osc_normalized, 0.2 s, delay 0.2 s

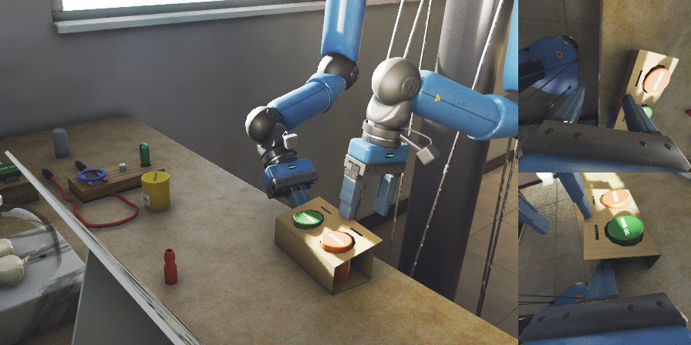R 406 68 20, 7 78 -62, 100 -9 0, 0. L 363 157 78, 16 -2 -99, 98 -8 16, 70. Base. Camera 961 672 499, -53 -74 -42, -82 58 2

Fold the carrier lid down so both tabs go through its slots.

[0.000, 0.000, 0.000, 0.000, 0.000, 0.000, 1.00, 0.002, -0.004, -0.015, 0.000, 0.000, 0.000, -0.49, 0.000, 0.000, 0.000]
